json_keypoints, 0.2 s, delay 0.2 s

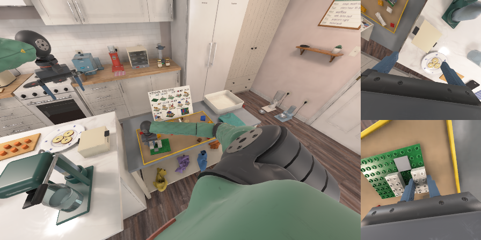R 692 -296 38, 0 0 -100, 51 86 0, 30. L 899 -36 533, 0 0 -100, 0 100 0, 110. Camera 126 -62 850, 52 -51 -69, -70 -71 1
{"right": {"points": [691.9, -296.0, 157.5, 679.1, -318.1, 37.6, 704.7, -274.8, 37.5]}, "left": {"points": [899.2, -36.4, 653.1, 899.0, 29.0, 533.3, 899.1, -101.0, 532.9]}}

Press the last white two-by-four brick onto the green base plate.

{"right": {"points": [692.5, -296.1, 156.3, 687.3, -305.1, 36.4, 697.5, -287.9, 36.3]}, "left": {"points": [899.4, -36.4, 653.1, 899.1, 28.9, 533.3, 899.2, -101.1, 533.0]}}
